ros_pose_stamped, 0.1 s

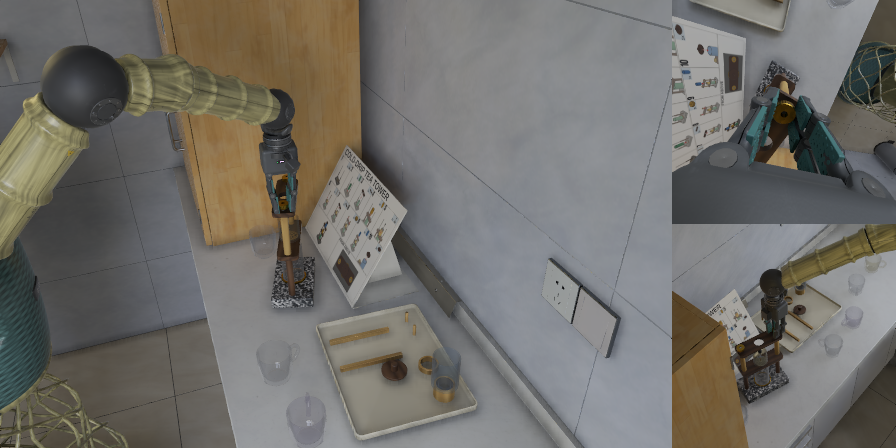R 761 37 1093, -1 1 -100, -100 8 1, 24. Camera 519 -1140 1775, 26 81 -53, 94 -33 -4
pose: {position: {x: 0.7612, y: 0.0370, z: 1.0931}, orientation: {x: 0.677, y: -0.736, z: -0.007, w: 0.002}}
gripper: {position: 0.0243}

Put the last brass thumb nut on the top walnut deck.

pose: {position: {x: 0.7613, y: 0.0357, z: 1.0930}, orientation: {x: 0.547, y: -0.837, z: -0.006, w: 0.005}}
gripper: {position: 0.0184}
